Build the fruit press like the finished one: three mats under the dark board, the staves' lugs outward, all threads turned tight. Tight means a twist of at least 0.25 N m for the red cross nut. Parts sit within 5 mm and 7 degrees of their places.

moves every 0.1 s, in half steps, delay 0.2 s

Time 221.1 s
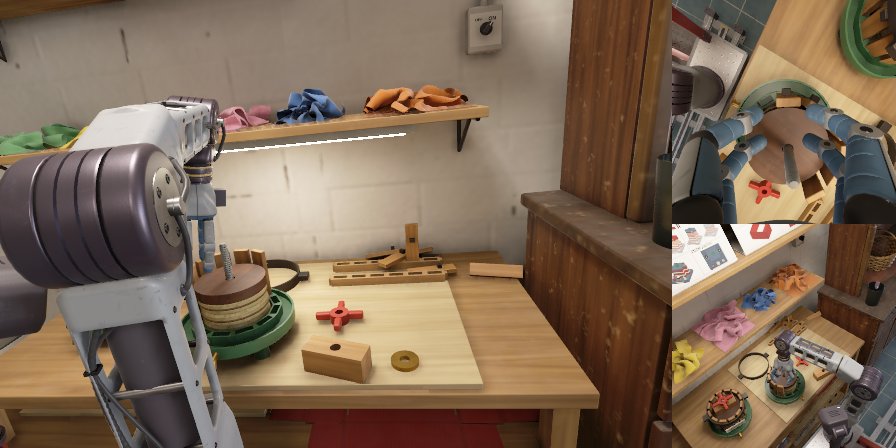C518 R430563418483598498458494591044t518471647i518531646m482529646r482471646e450519329

R599508568510486480500
R597516569514488479500
R596522567517492479500
R594528569521496478500
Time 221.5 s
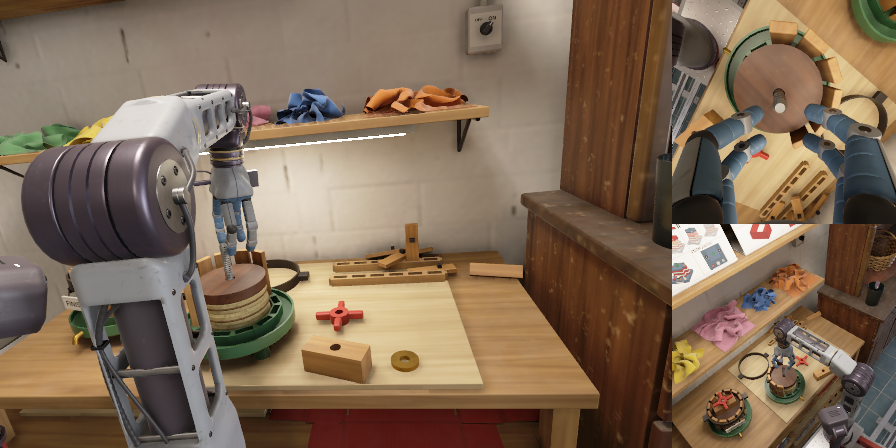C518 R449563431495600503449495586043t518471647i518529646m482529646r482471646e449519338

R593534567524498479500
R590540567528500481500
R589544568531502481500
R587546566532504483500
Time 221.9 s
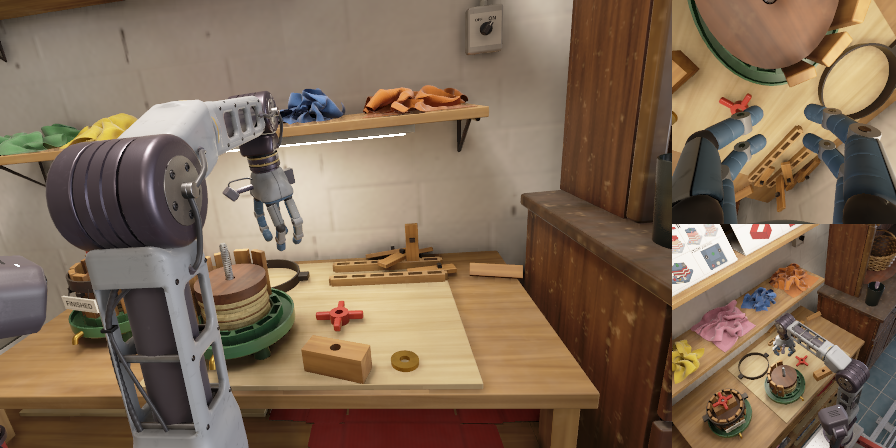C518 R468569445508598517446490583043t518471647i518529646m482529646r482471646e450519343

R586550565532506483500
R586552565529506482500
R586550565525504480500
R589548565520502477500
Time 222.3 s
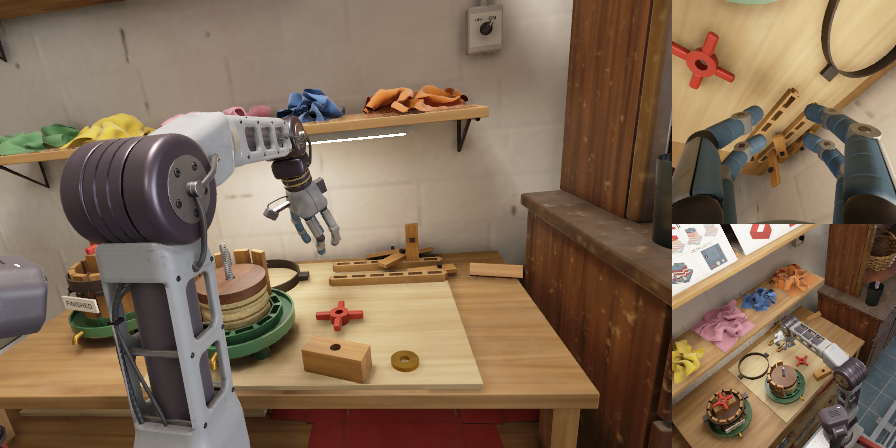C518 R487578459520591537446479582043t518471647i518529646m482529646r482471646e451519347

R590546564513500475500
R590548564507500474500
R590546564502498473500
R580546554499498476500
